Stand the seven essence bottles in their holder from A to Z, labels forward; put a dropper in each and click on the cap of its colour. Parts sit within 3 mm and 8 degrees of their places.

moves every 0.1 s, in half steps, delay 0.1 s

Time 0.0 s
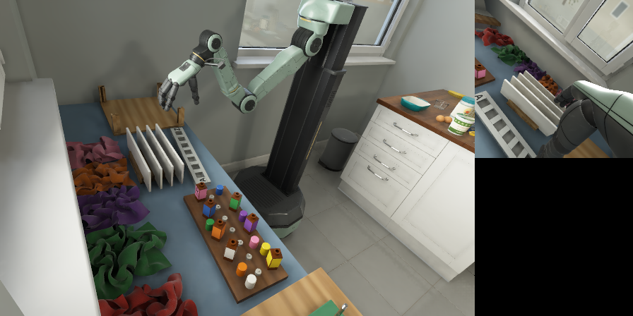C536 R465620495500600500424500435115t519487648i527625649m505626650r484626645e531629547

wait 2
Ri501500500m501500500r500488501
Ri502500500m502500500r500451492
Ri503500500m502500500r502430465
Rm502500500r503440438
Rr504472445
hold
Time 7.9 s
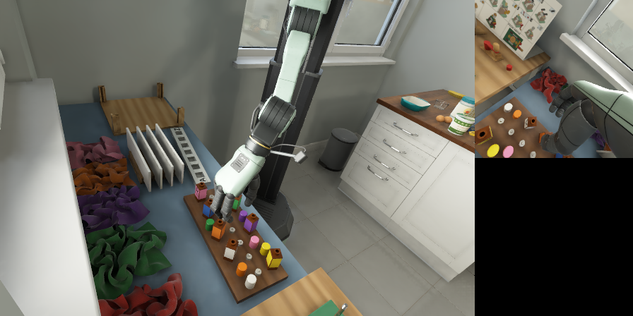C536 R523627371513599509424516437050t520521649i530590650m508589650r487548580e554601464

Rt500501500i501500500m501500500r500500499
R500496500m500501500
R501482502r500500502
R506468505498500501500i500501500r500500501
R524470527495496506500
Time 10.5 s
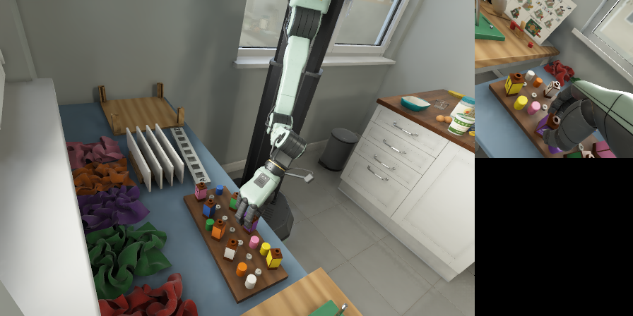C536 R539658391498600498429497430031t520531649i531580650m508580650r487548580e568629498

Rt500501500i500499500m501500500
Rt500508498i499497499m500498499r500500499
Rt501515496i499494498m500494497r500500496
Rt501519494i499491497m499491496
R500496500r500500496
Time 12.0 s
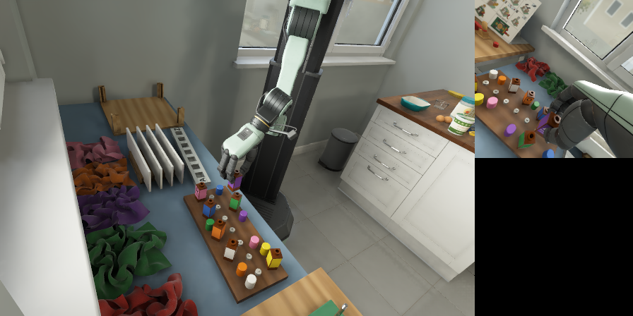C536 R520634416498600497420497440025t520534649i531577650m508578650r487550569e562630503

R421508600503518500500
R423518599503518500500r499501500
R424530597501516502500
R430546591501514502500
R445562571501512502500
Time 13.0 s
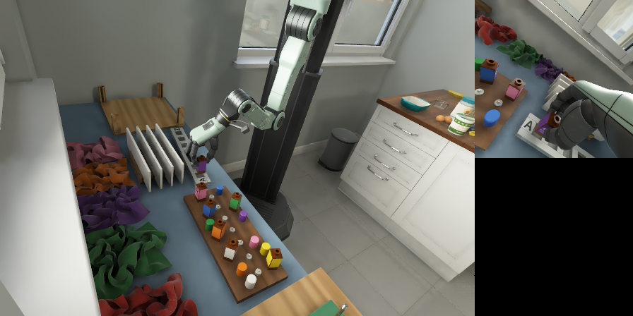C536 R492654452498600499409498458025t520534649i531577650m508578650r486551568e565637530

R500506500
hold
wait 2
R500502500
R500506500501502502500
R500510500
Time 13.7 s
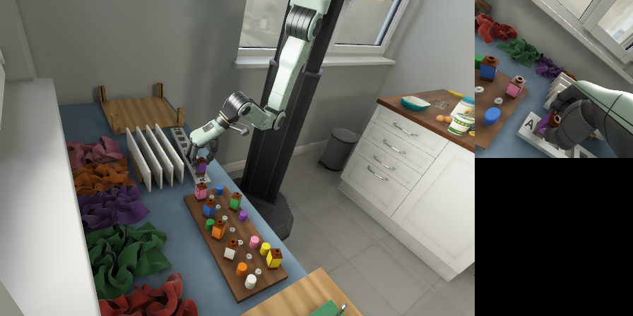C536 R492656452498600499409497458025t520534649i531577650m508578650r486551568e566637531

R500510500500500500500
R500510500
R500510500
R500510500
R500512500
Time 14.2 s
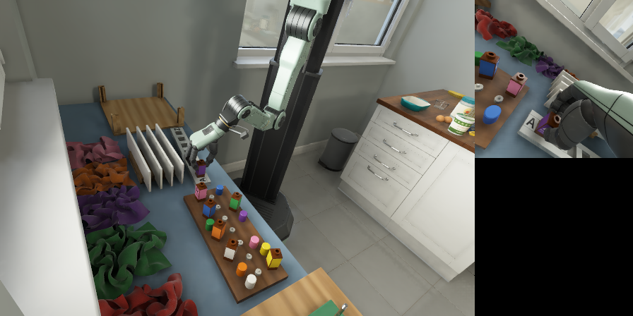C536 R492659452497600499409497459025t520534649i531577650m508578650r486551568e566637532

R500512500
R500512500
R500510500
R500510500
R500512500
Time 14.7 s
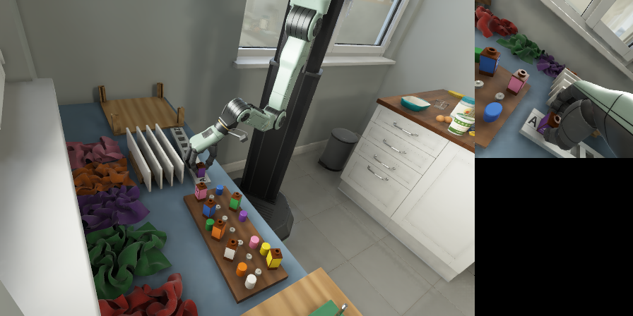C536 R492662452497600499409497459025t520534649i531577650m508578649r486551568e567637533

R500500500 B500500500
Rt503519495i498491498m499491497
hold
hold
hold
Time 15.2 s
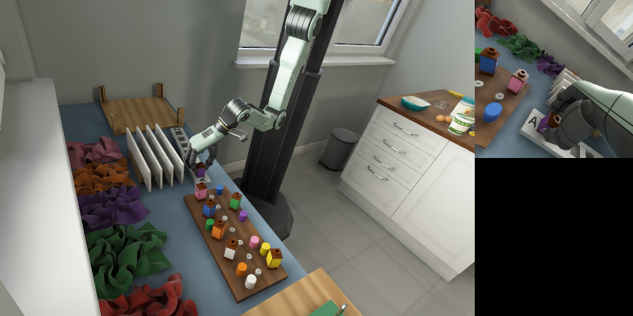C536 R492662452497600499409497459025t520534649i531577650m508578649r486551568e567637533

hold
R500502500t502513497i499494498m500494498
Rt500503500i500499500m500499500
Rt500499500i500501500m500501500
hold
R500500500t500499500i500501500m500501500
R500498500i500501500m500501500
R500492500t500497500i500504500m500504500
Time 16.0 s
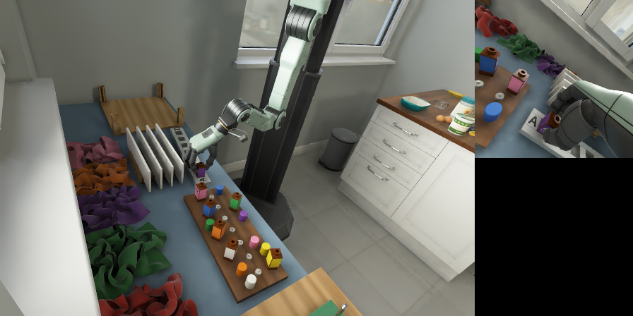C536 R492662452497600499409497459029t520532649i531579650m508579650r486551568e567637533

R500484500t500493500i500507500m500507500r500498504
R500470500t500492500i500509500m500509500r501497507
R500456497500496500500i500506500m500506500r501497508
R505446482500480500500r500499507
R507444468500462500500r500500505
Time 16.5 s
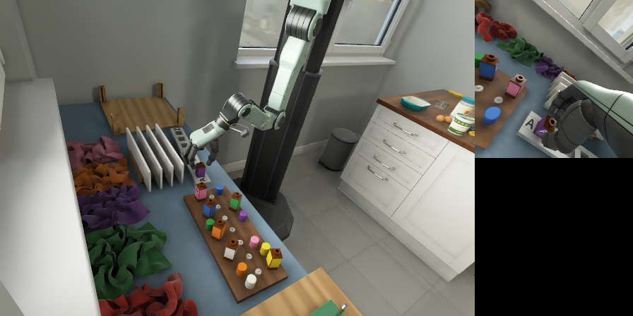C536 R492655452497600499410497457046t520524649i531588650m508588650r487548574e566637531

R511456456500450500500
R513472449500442500500
R513482449499438498500r500500501
R513490449499438498500
R512494448499438498500
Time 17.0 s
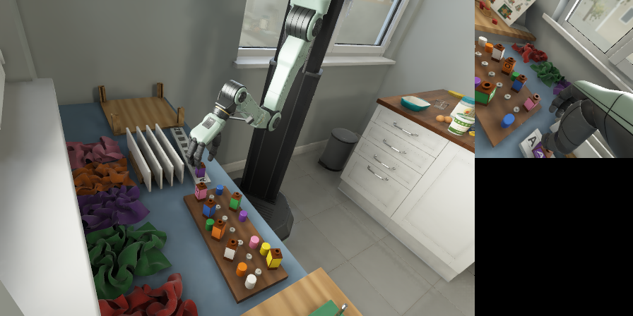C536 R495645440497600498439497421047t520523649i531589650m508589650r487548579e558635523

R512496448499438498500
R512496448499438498500
R513498449499438498500
R515500448499438498500
R514502446499438498500
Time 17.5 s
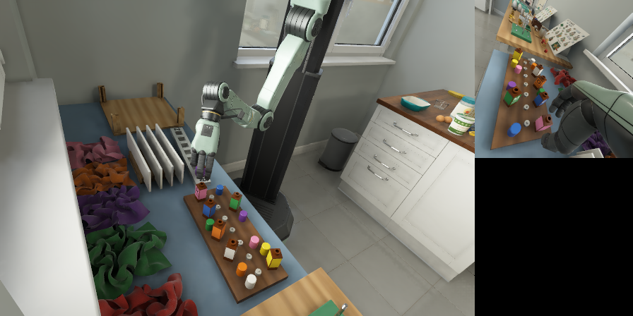C536 R499644426499600497495497400047t520523649i531589650m508589650r487548580e546630512

R514502446499438498500
R514502446499438498500
R514504446500438500500
R513504449500440500500
R514504454499446498500
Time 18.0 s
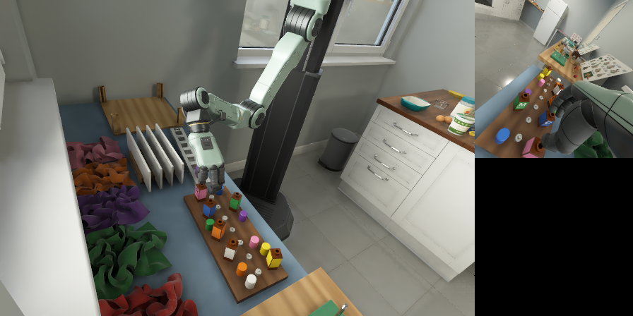C536 R502644411501600498552497415047t520523649i531589650m508589650r487548580e534619496

R511506460499452498500
R508512473500466500500
R503516483500482500500
R500512493500492500500
hold
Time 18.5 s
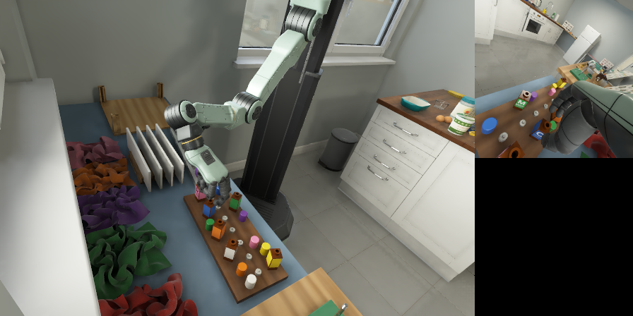C536 R505647402502600498580497441047t520523649i531589650m508589650r487548580e528607483

R500500500
hold
R502502499t500503500i500498500m500498500
R503514500t500506500i500495500m500495500
R506530501i500495500
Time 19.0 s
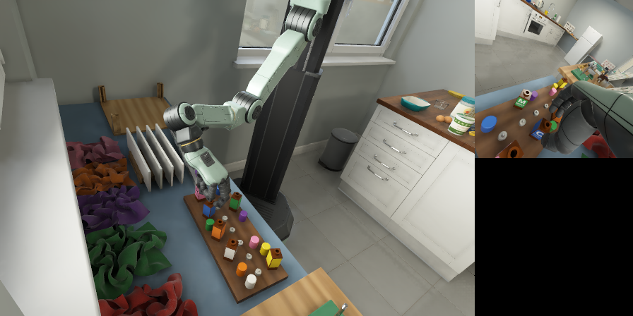C536 R505648401502600498581497441046t520523649i531589650m508589650r487548580e528607483

R506538501t500505500i500494500m500495500
R503540500t500505500i500494500m500495500
R500532500t500505500i500494500m500495500
R500520500t500505500i500494500m500495500
R500508500t499502500i500494500m500495500
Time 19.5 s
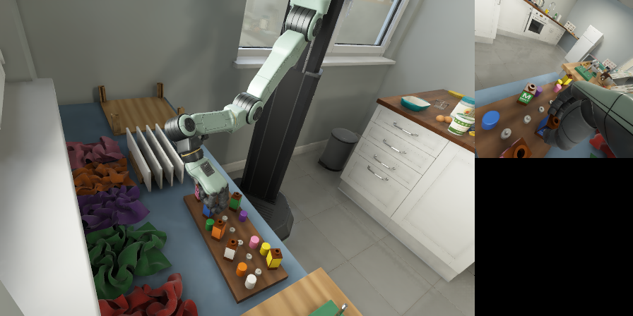C536 R506657401503600499581497441029t520532649i531580650m508580650r487548580e529609484

R500506500t500504499i500498499m500499499
R500504500t501512497i499495498m500496498r500500497
Rt502520494i499493497m500494497r500500496
Rt502520494i499491497m500492497
Rt502520494i499490497m500491497r500500496
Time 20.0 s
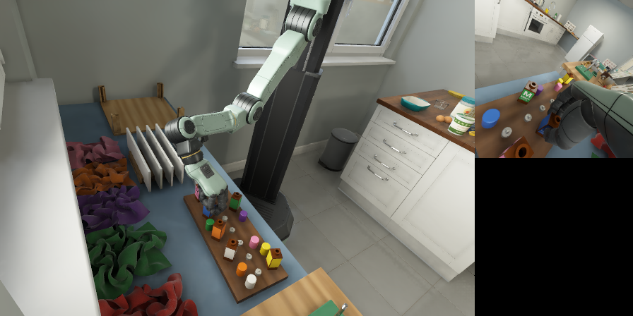C536 R506658401502600498581497441025t520534649i531577650m508579649r487548577e529609484

R500496500
R500480500m499491497r500500497
R500456503500502500500t502519495r500501497
R496428512500510500500
R494412523500522500500r500501497
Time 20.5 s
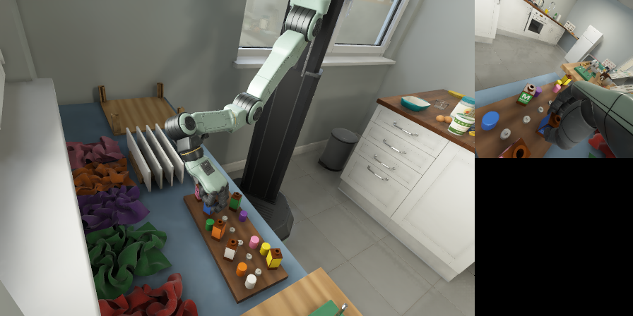C536 R506654401502600498581497441025t520534649i531578650m508579649r487549572e529609484

R491420536500534500500
R485438545499542498500r500501497
R482452551499550498500
R481462557502556499500
R482472561502560499500r500502499
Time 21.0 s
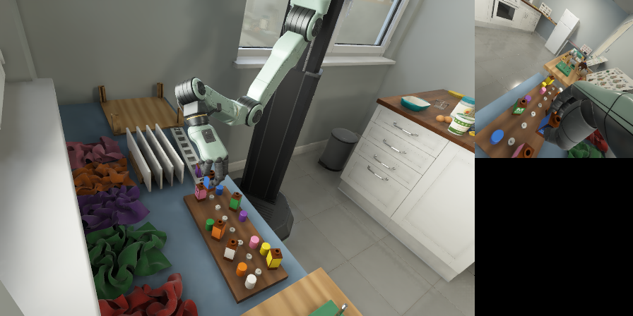C536 R502634411501600496556496417025t520534649i531577650m508578649r486550568e531617494

R481482563502562499500
R482490564502562499500
R482494564500560500500
R481498563501560502500
R481502563503562500500
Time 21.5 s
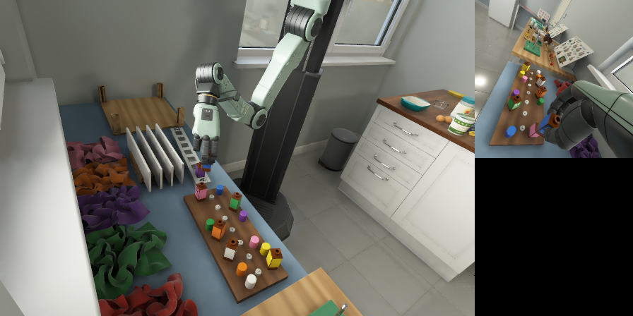C536 R498629429500600496502496400025t520534649i531578650m508578649r486552567e540627508

R481504563502562499500
R481508563501560502500
R481514563501560502500
R481522563503562500500
R481532563503562500500
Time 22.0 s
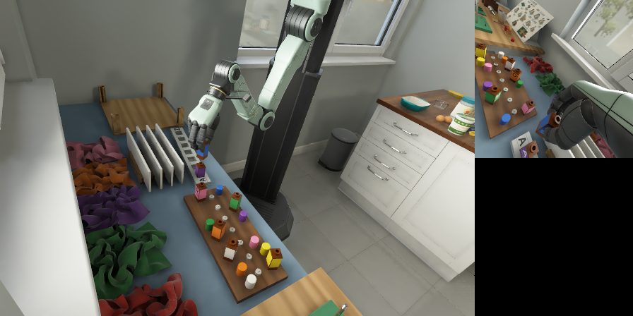C536 R492631446498600496446496416025t520534649i531578650m508578649r486552567e551633520

R482548561503560500500
R483566556503554500500
R487582544501542502500
R492582527502528503500
R496566512504514502500
